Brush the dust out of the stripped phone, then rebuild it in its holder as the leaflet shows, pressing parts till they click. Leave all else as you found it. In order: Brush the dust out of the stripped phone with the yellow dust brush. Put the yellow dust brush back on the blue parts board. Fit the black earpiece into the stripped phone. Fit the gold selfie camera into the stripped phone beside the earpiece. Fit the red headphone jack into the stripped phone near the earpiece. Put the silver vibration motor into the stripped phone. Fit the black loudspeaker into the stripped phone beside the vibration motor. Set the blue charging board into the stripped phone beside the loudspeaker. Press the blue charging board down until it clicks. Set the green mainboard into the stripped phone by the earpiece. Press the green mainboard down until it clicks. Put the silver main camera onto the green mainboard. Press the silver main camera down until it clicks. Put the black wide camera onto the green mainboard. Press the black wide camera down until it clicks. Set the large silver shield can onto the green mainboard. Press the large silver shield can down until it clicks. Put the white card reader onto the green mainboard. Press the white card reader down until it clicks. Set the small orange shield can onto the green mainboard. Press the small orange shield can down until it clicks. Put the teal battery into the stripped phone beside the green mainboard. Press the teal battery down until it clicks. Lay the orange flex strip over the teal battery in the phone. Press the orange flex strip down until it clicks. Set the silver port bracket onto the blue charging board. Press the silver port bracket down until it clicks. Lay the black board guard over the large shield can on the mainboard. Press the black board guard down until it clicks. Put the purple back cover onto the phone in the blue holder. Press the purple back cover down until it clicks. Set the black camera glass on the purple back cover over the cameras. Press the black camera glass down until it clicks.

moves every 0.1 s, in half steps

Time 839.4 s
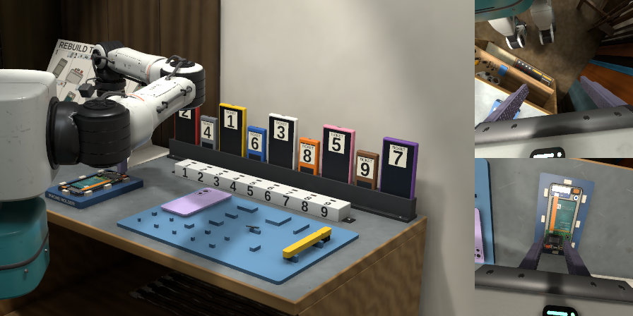C518 R430646686500600500421500561047e476582626 L346615622500600500400500496128e275560600

hold
hold
R500500500500500500469
hold
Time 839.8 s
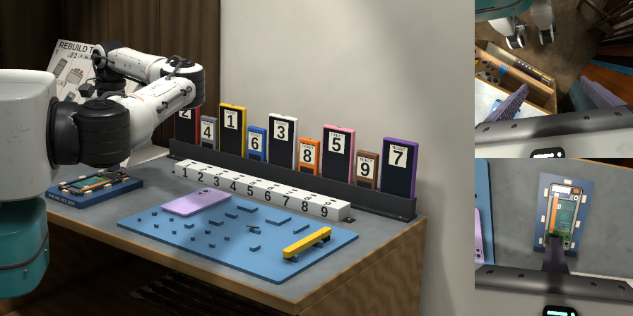C518 R430646686500600500421500561000e476582626 L346615622500600500400500496128e275560600

hold
R500506500
R500520500
R500524500
R500518500
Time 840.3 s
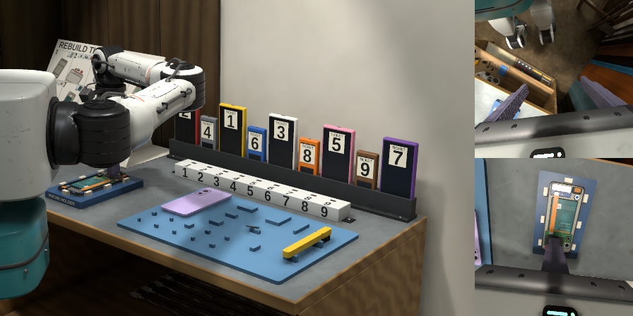C518 R430650686500600500421500561000e476583626 L346615622500600500400500496128e275560600

R500514500
R500514500
R500520500
R500528500
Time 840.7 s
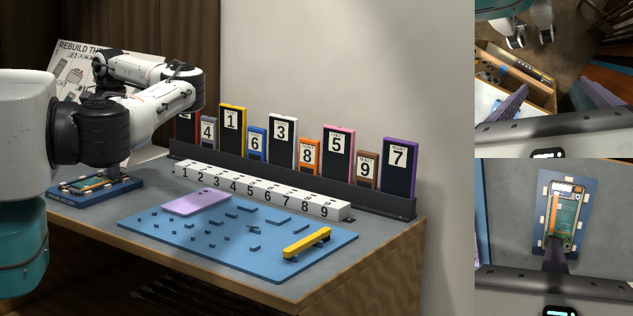C518 R430651686500600500421500561000e476584626 L346615622500600500400500496128e275560600

R500530500
R500530500
R500522500
R500510500
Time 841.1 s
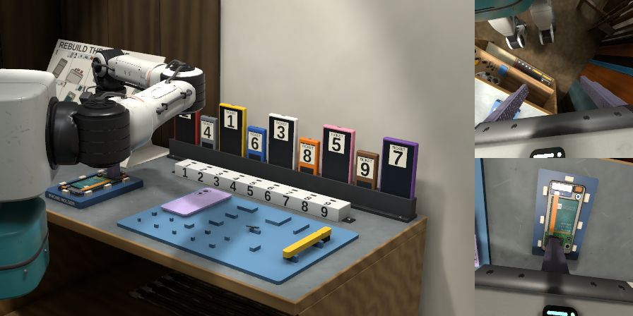C518 R430651686500600500421500561000e476584626 L346615621500600500400500496128e275560600

R500502500
hold
hold
R504482498500500500540
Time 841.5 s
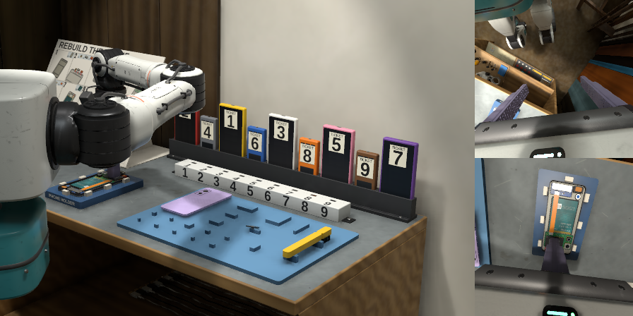C518 R430651686500600500421500561000e476584626 L346615622500600500400500496128e275560600

R513466491500500500540
R542466475500500500540
R572480458500500500540
R586490451500502500540
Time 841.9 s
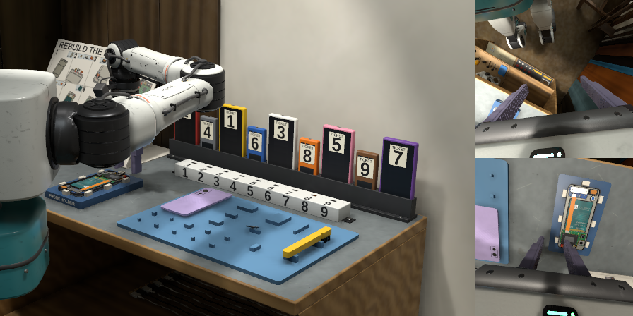C518 R442645679500600501421500561058e486581622 L346615622500600500400500496128e275560600

R589498446500502500537e585494445
R591500447
R592500445497500501500
R591502447
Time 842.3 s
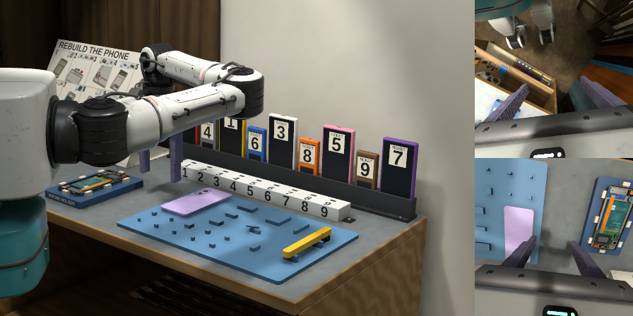C518 R462644667500600501421499562085e504581608 L346615622500600500400500496128e275560600

R588502447
R583500451
R572500458
R549504472
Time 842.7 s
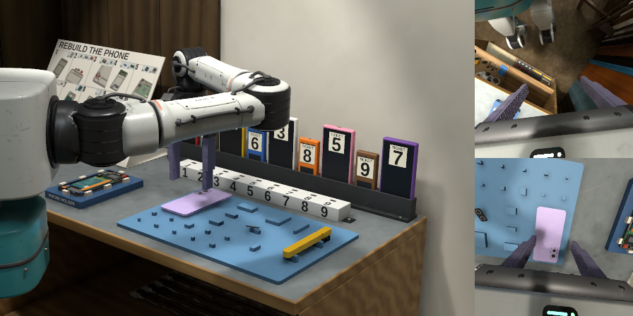C518 R479645657500600500422499562085e515583593 L346615622500600500400500496128e275560600

R527508484
R512508493
hold
hold
hold
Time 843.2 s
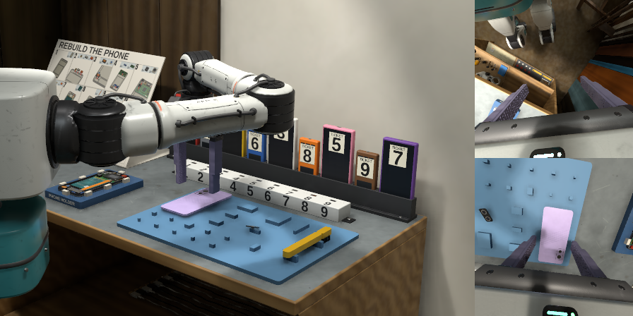C518 R481646656500600500421500562085e517583590 L346615622500600500400500496128e275560600

R499514502
R499530502
R500532500
R500526500
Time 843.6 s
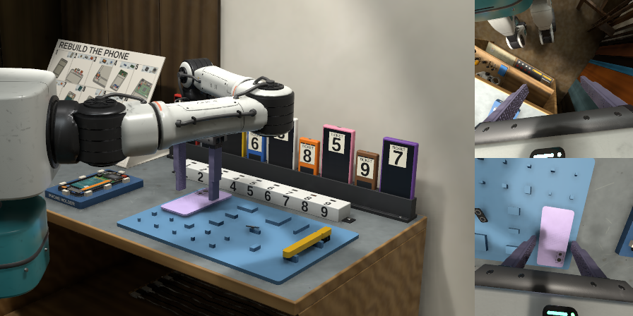C518 R481651656500600500421500562085e517584590 L346615622500600500400500496128e275560600

R500520500
R500514500
hold
R500502500
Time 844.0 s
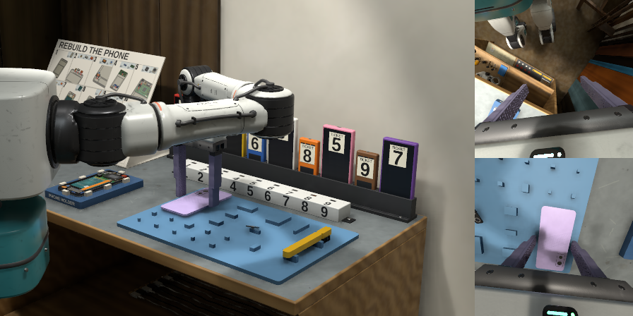C518 R481654656500600500421500562085e517585590 L346615622500600500400500496128e275560600

hold
hold
hold
R500502500
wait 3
R500500500500500500460
R500500500500500500460
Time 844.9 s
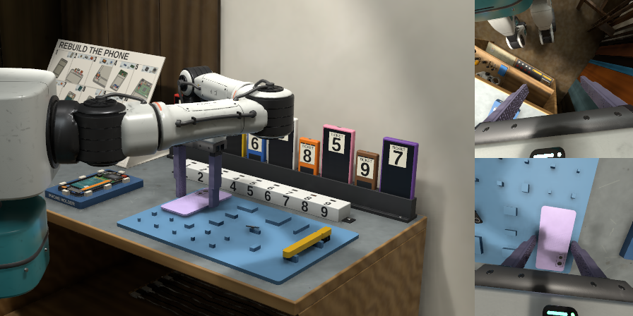C518 R481654656500600500421500562085e517585590 L346615622500600500400500496128e275560600

R500500500500500500460
hold
R498500499500500500490
R498500499500500500490
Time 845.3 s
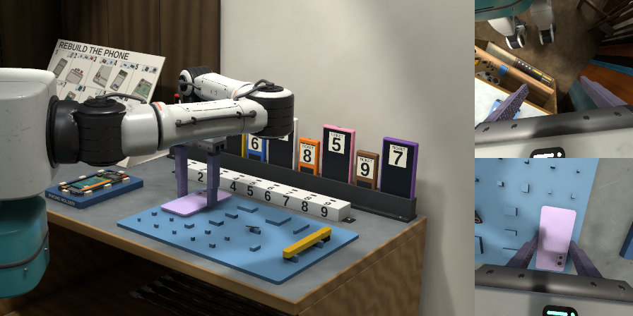C518 R481654656500600500421500562075e517585590 L346615622500600500400500496128e275560600

R500500500500500500490
hold
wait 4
R500484500
R497468501
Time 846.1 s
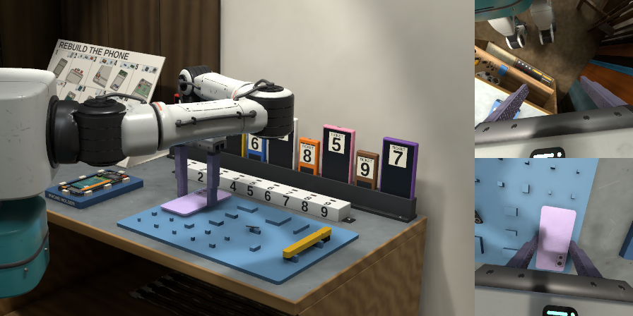C518 R481653656500600500421500562075e517585590 L346615622500600500400500496128e275560600

R475460505
R450460515e478480534
R427472525
R413486528
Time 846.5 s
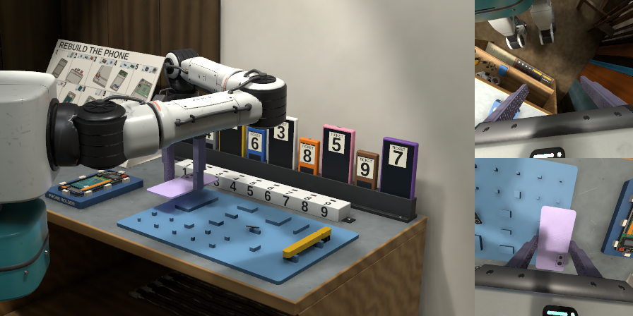C518 R471645659500600500422500562075e513582597 L346616622500600500400500496128e275560600

R406496528
R406500528
R409500527
R415502526502498501500
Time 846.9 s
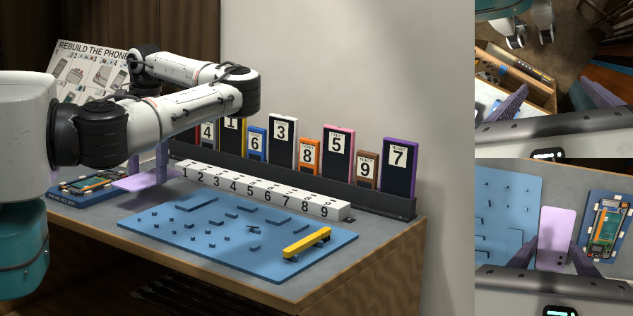C518 R450644665500600499421501562075e501581611 L346615622500600500400500496128e275560600

R435508520
R459512512
R480508506
hold
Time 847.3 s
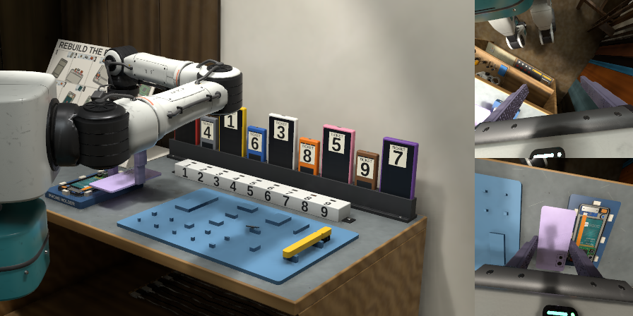C518 R440646668500600500421500561075e494582616 L346615622500600500400500496128e275560600

hold
hold
R480500509
R457500520
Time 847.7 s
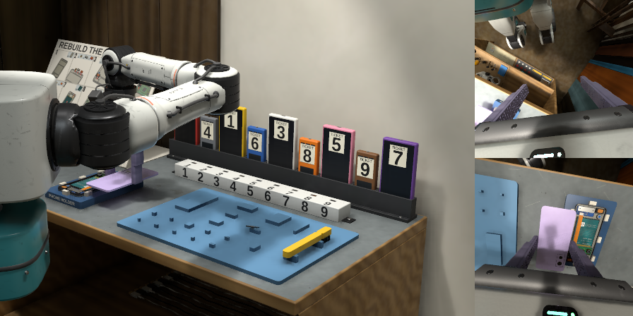C518 R437646670500600500421500561075e492582617 L346615622500600500400500496128e275560600

R437502528
R429502533
R436502530
R449504524
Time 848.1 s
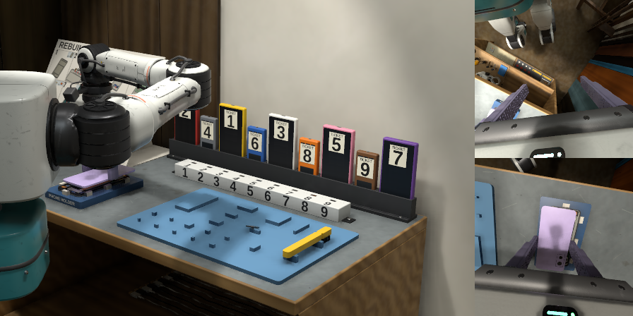C518 R423647676500600499421501561075e479582625 L346615622500600500400500496128e275560600

R473510513
R491514504
R500512500
R502508501
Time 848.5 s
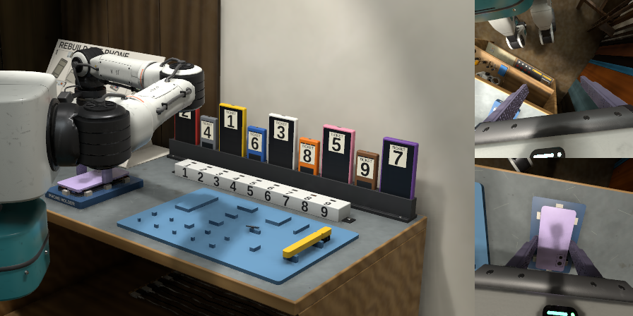C518 R420649678500600500421500561075e475583626 L346615622500600500400500496128e275560600

R500508500
R500508500
R500512500
R500516500
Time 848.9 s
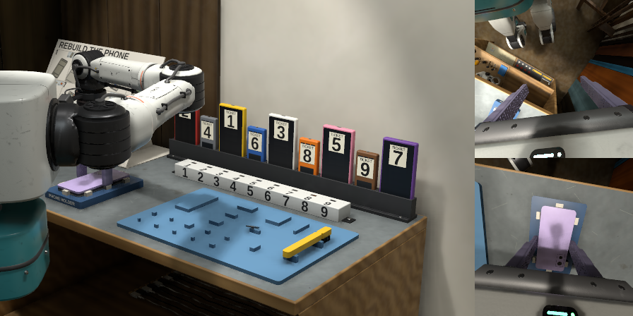C518 R420651678500600500421500561075e475584626 L346615622500600500400500496128e275560600

R500522500
R500528500
hold
hold
R501516498
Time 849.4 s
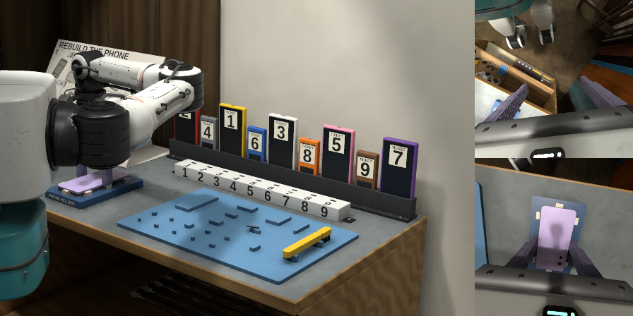C518 R420651678500600500421500561075e475584626 L346615621500600501400500496128e275560600

R501506498
R500504500
hold
hold
hold
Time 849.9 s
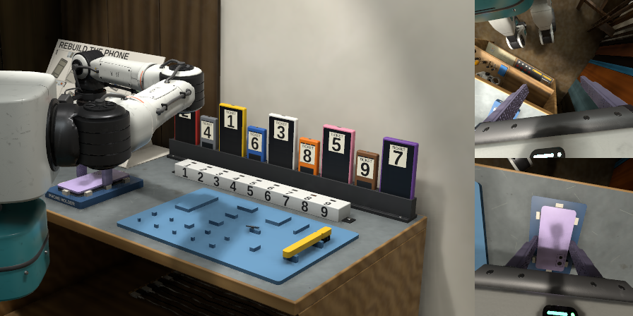C518 R420650678500600500421500561075e475584626 L346615622500600500400500496128e275560600

R501504498500500500510
R501504498500500500508
hold
R500504500
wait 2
R500500500
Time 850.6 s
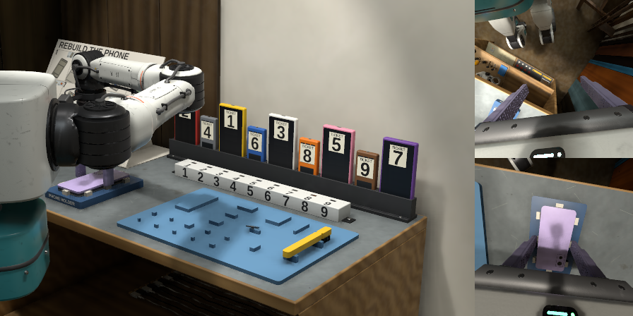C518 R420651678500600500421500561083e475584626 L346615622500600500400500496128e275560600

R500490500
R500478500
R500482500
hold
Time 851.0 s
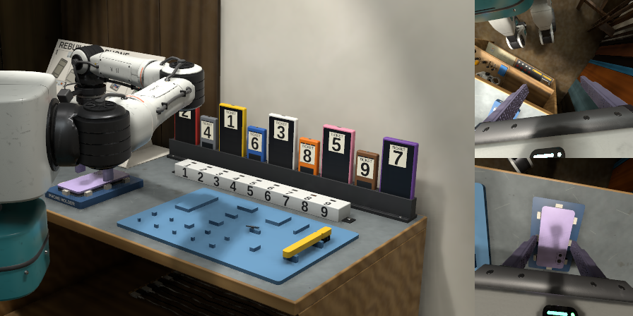C518 R420648678500600500421500561083e475582626 L346615622500600500400500496128e275560600

hold
R500500500500500500460
R500498500500500500460
R500500500500500500460
hold
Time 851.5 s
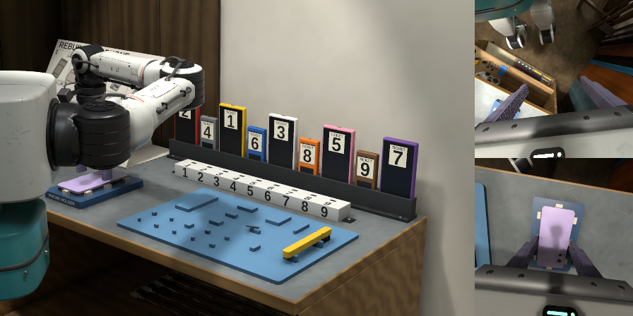C518 R420647678500600500421500561064e475582626 L346615622500600500400500496128e275560600

R500500500500500500460
R500500500500500500460
R500500500500500500460
R500500500500500500460
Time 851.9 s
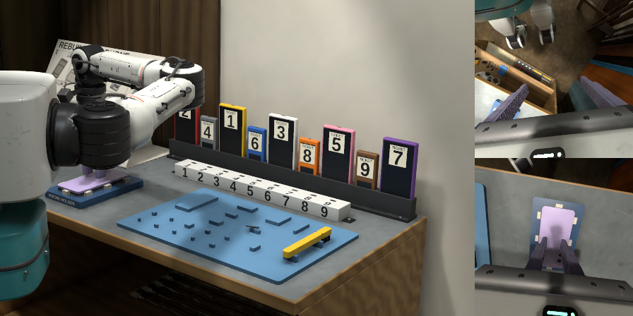C518 R420647678500600500421500561022e475582626 L346615622500600500400500496128e275560600

R500500500500500500467
hold
hold
R500506500
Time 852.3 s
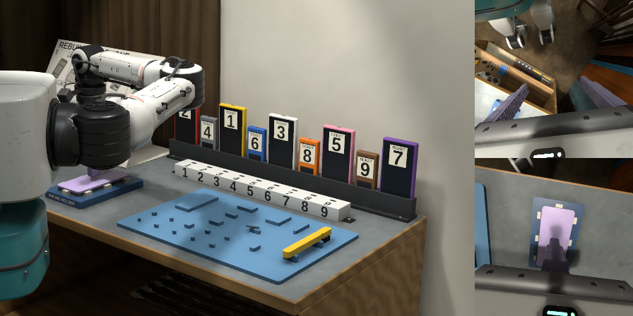C518 R420647678500600500421500561000e475582626 L346615622500600500400500496128e275560600

R500512500
R500514500
R500512500
R500512500
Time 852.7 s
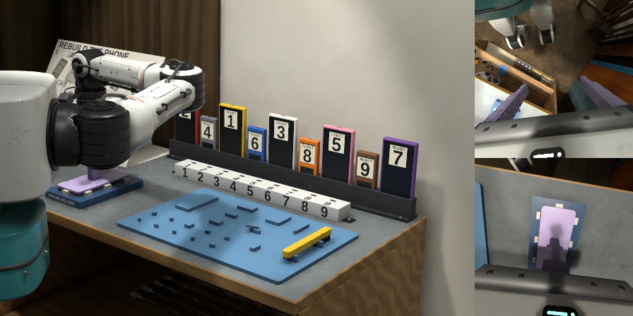C518 R420650678500600500421500561000e475583626 L346615622500600500400500496128e275560600

R500518500
R500526500
R501532498
R501532498
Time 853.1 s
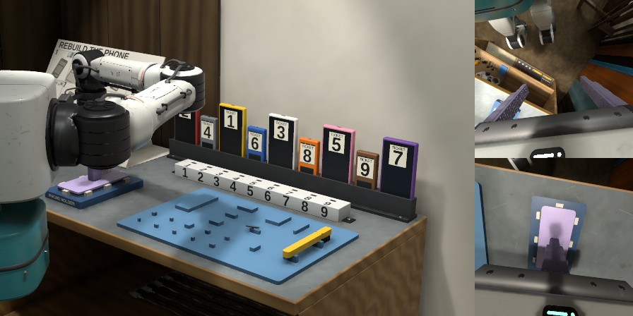C518 R420650678500600501421499561000e476584626 L346615621500600501400500496128e275560600

R501528498
R501516498
R501504498
R500502500
hold
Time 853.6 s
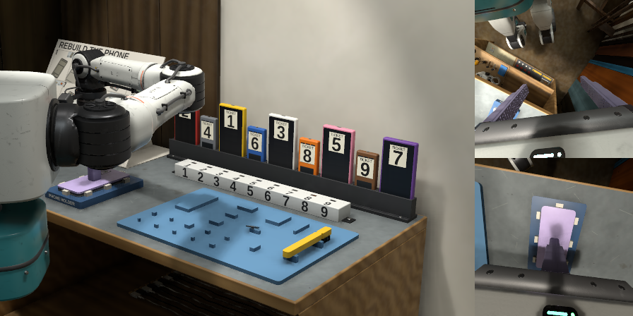C518 R420650678500600500421500561000e475584626 L346616622500600500400500496128e275560600

R500502500
hold
R501498498500500500524
R505484496
R515468491499500502500
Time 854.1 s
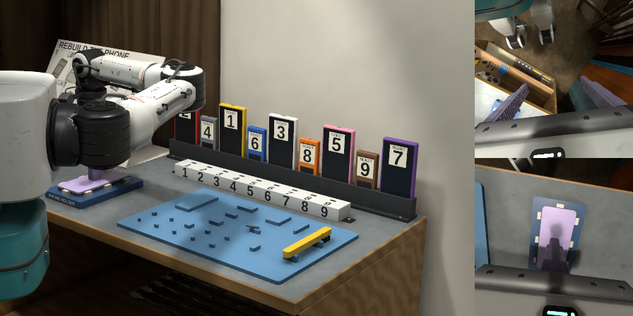C518 R421649677500600500421500561000e476583626 L346615622500600500400500496128e275560600

R544472476495498504500
R574484459492494505500
R588494452491494506500
R592498449490494505500
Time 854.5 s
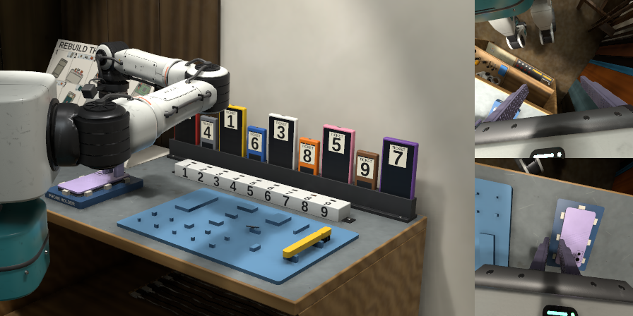C518 R435644669496600496419499559024e490582619 L346615622500600500400500496128e275560600

R593500448490492505500e572498446
R593500448490492505500
R593500448490494505500
R592500449490494505500
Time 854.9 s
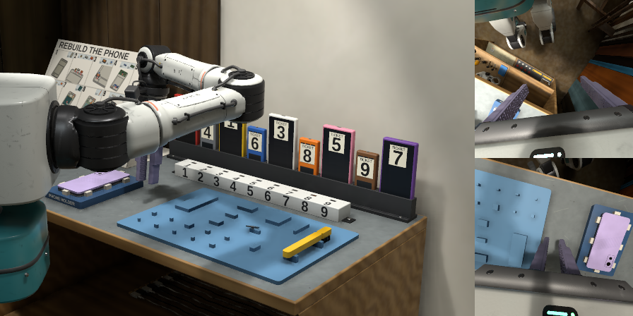C518 R456644658492599489416500554024e506583606 L346615622500600500400500496128e275561600

R592502449490494505500
R593500448488492504500
R593500448488492504500
R592502449490494505500
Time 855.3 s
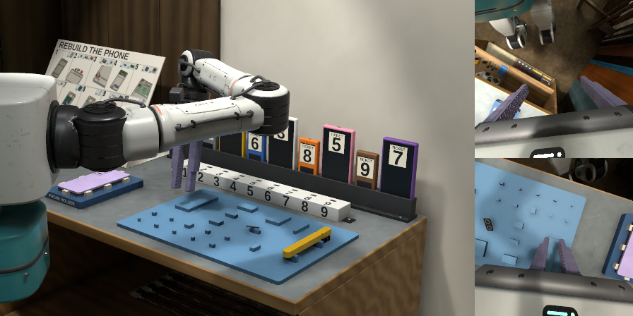C518 R476644646489597480413500550024e516585592 L346615622500600500400500496128e275561600

R592502449491494504500
R594500449489494502500e523498448
R594500449489492502500e518496452
R592500449491492504500
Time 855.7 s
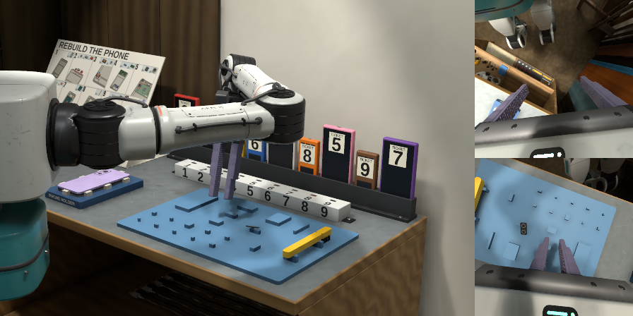C518 R497644635486595473411500545024e522585580 L346615622500600500400500496128e275560600

R582502453491494504500
R570502461492496502500
R548508474493496500500
R526514486
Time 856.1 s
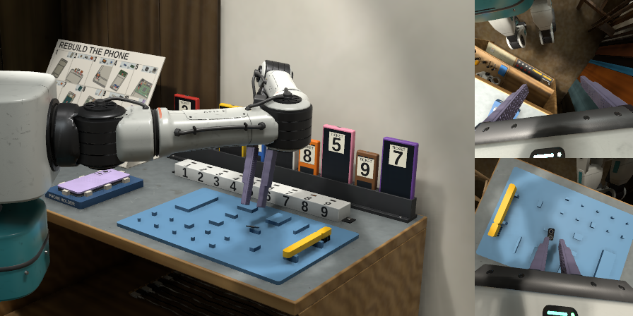C518 R511645627485593468409500542024e524586573 L346615622500600500400500496128e275560600

R510510495
hold
hold
hold
R500500500
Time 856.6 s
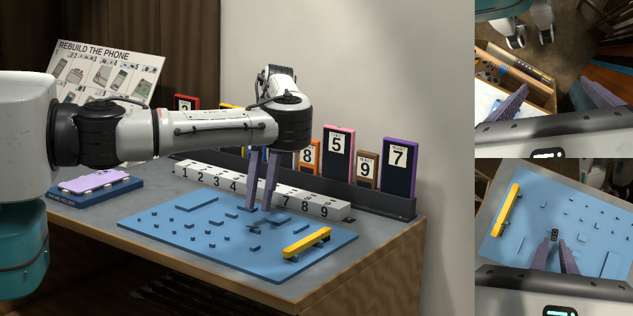C518 R513647625486593466409501542024e524586573 L346615622500600500400500496128e275560600

R497508493
R491522480502500501500
R489528476
R492528483
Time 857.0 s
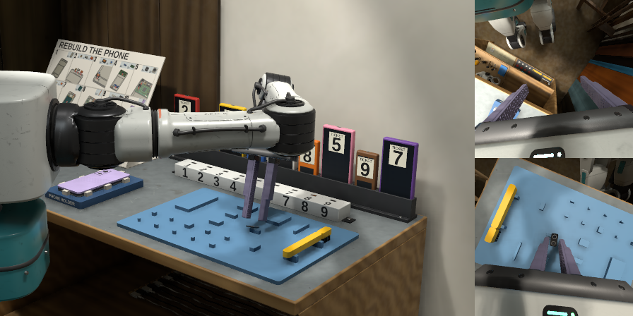C518 R512650622485593467409500541024e524587569 L346615622500600500400500496128e275560600

R496522491
R497516493
R498510496
hold
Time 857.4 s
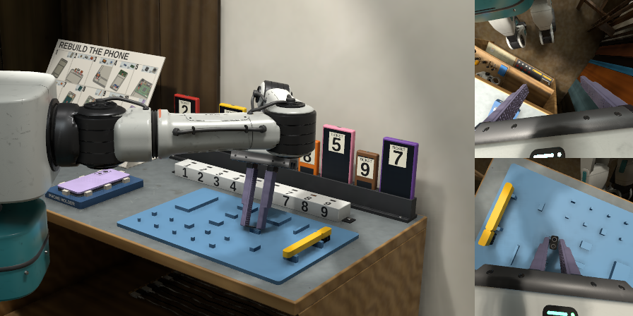C518 R511654620485593467409500542024e525587568 L346615622500600500400500496128e275560600

hold
hold
R500500500500500500497
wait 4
R500500500500500500497
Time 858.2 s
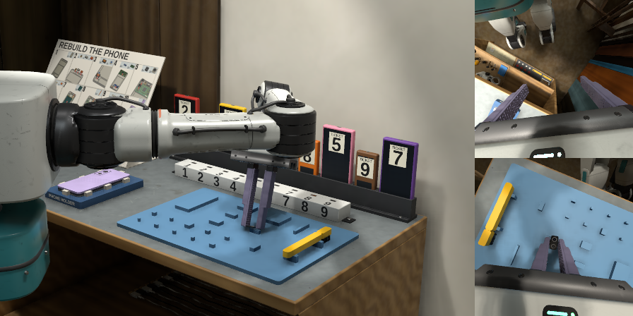C518 R511654620485593467409500542021e525587568 L346615622500600500400500496128e275560600

hold
R499500502500500500497
hold
R500500500
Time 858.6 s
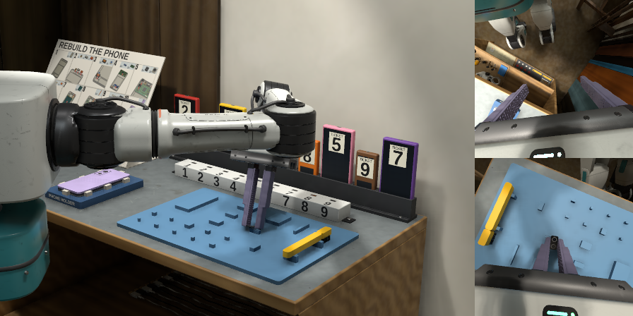C518 R511654621485593467409500542017e525587568 L346615622500600500400500496128e275560600

hold
hold
R500484500
R496466502
R477458518503502499500
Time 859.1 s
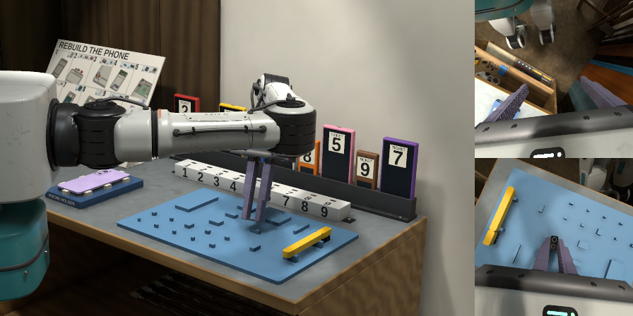C518 R510649621485593467409500542017e525587568 L346615622500600500400500496128e275560600

R453460536507504497500
R433474552508506495500
R422488562508506495500
R418496566508506495500e478494560
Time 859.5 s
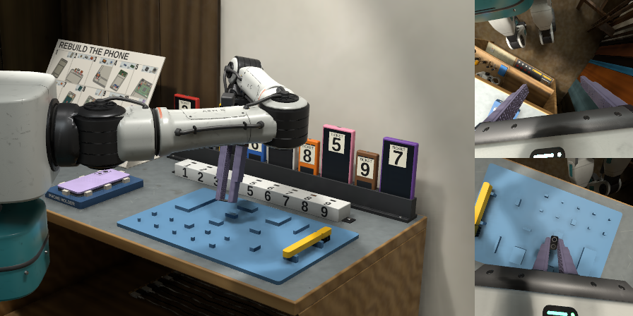C518 R495644633487596473411501545017e522586577 L346615622500600500400500496128e275560600

R415500567509506496500e475490562
R415500567509506496500
R416500565509506496500
R418500566509506496500
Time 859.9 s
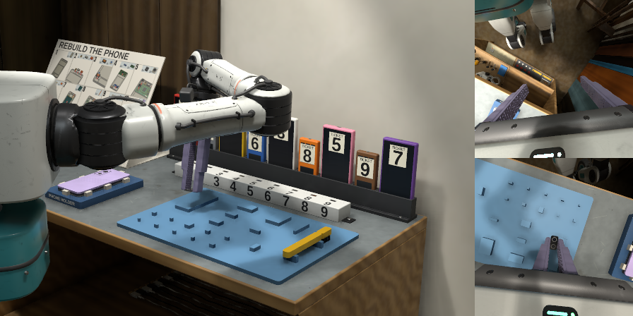C518 R476644648490597480413501550017e516584592 L346615622500600500400500496128e275560600

R418500566509508496500
R416500568509508496500
R418500566510506495500
R416500565510506495500
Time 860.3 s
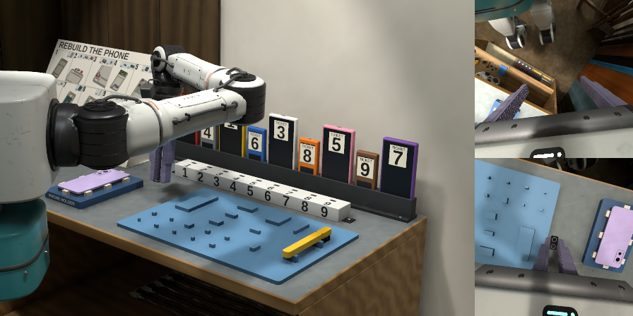C518 R458645663493599487416501554017e505584607 L346615622500600500400500496128e275560600

R415500567510506495500e436486556
R416500568510506495500e431490553
R418498566510506495500e426496550
R418500566510506495500e418496547
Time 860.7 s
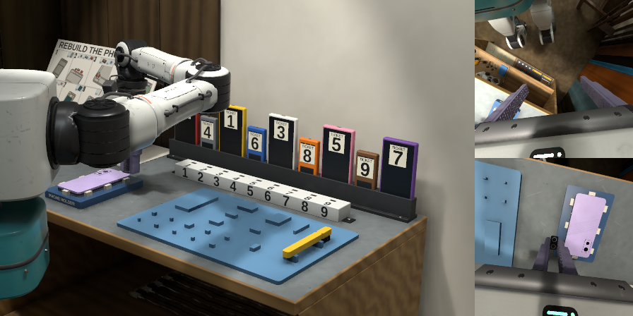C518 R439644678496600494419501558017e488582620 L346615622500600500400500496128e275560600

R419502564510506495500e411492543
R427502558508506495500
R443502549508504495500
R466508531507502497500
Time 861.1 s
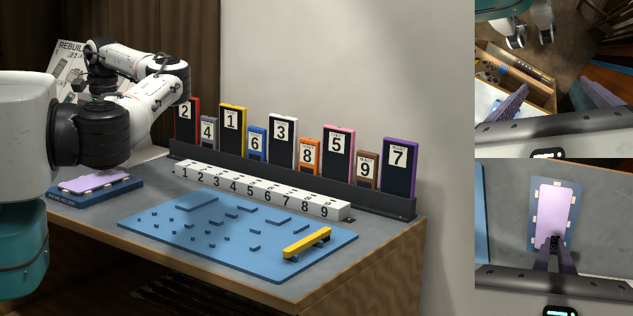C518 R424645689500600499421501561017e468581628 L346615622500600500400500496128e275560600

R484514514
R497510505
hold
hold
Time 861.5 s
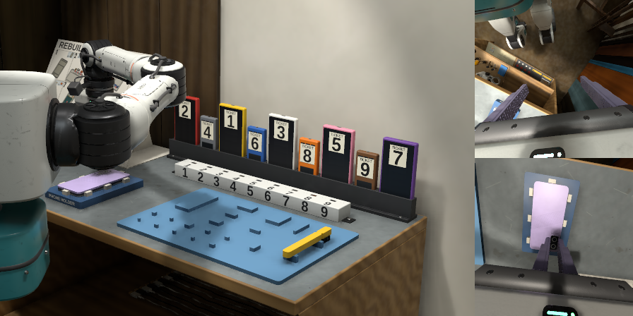C518 R423647690500600500421500561017e466582629 L346615622500600500400500496128e275560600

R500500500
hold
R500508500
R500514500
R500514500
